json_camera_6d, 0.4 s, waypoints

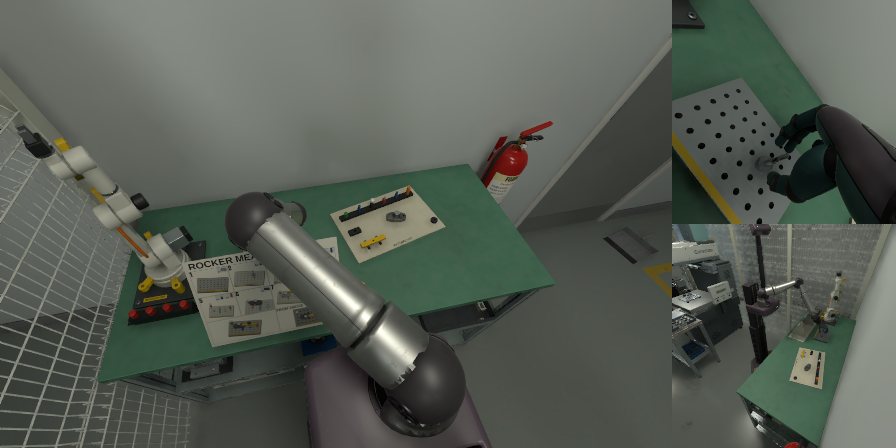R -206 34 1037, -1 60 80, -61 -64 48, 32, tips 15 24 124, 24 71 125, 6 70 125, -10 40 66, -22 39 60. Base. Head -11 53. Camera 926, 0 -60 -80
{"arm": {"position": [-0.206, 0.034, 1.037], "rotation": [-0.794, 0.483, -0.370, -0.609, -0.635, 0.475], "gripper": 0.032, "thumb": [0.015, 0.024, 0.124], "index": [0.024, 0.071, 0.125], "middle": [0.006, 0.070, 0.125], "ring": [-0.010, 0.040, 0.066], "little": [-0.022, 0.039, 0.060]}, "base": [0.000, 0.000, 0.000], "head": [-0.200, 0.920]}

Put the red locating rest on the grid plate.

{"arm": {"position": [-0.206, 0.030, 1.033], "rotation": [-0.793, 0.482, -0.371, -0.609, -0.634, 0.477], "gripper": 0.035, "thumb": [0.015, 0.018, 0.125], "index": [0.023, 0.076, 0.126], "middle": [0.006, 0.066, 0.123], "ring": [-0.010, 0.040, 0.066], "little": [-0.021, 0.039, 0.060]}, "base": [0.000, 0.000, 0.000], "head": [-0.200, 0.919]}
